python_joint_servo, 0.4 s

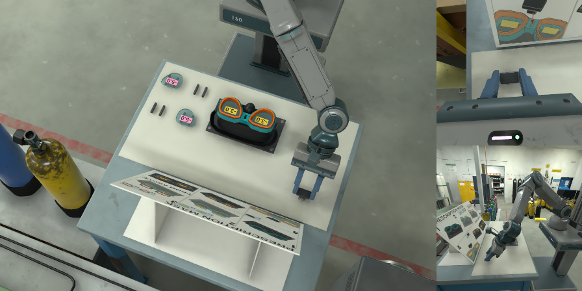R joints -8 51 37 96 88 -41 101, 649 297 36, 59 0 -81, 0 -100 0, 35. Torso joints 518. Camera 1158 271 1288, -40 -16 -90, -37 93 -1
arm.servo_j([-0.131, 0.882, 0.646, 1.677, 1.539, -0.724, 1.768])
arm.gripper.move(0.035)
torso.move(0.518)

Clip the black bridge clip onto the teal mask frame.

arm.servo_j([-0.069, 0.755, 0.686, 1.761, 1.610, -0.716, 1.718])
arm.gripper.move(0.029)
